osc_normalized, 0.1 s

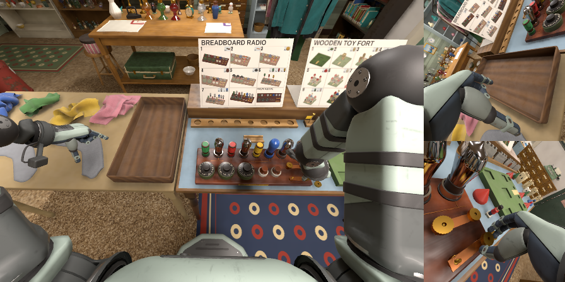R 389 -365 814, 0 0 -100, 34 -94 0, 26, tips 13 20 105, 20 60 106, 5 58 105, -8 37 47. L 402 388 975, 0 0 -100, -86 50 0, 61, tips 12 11 103, 13 -89 104, 5 -36 62, -9 -34 55. Base. Camera 126 10 1397, 59 0 -80, 2 -100 1

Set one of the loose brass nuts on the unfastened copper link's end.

[0.000, 0.000, 0.000, 0.004, 0.004, 0.237, 0.16, 0.000, 0.000, 0.000, 0.000, 0.000, 0.000, 0.000, 0.000, 0.000, 0.000, -0.004, 0.009, 0.000, 0.000, 0.000, 0.000, 0.000, 0.000, -0.52, 0.000, 0.000, 0.000, 0.000, 0.000, 0.000, 0.000, 0.000, 0.000, 0.000, 0.000, 0.000, 0.000, 0.000, 0.000]
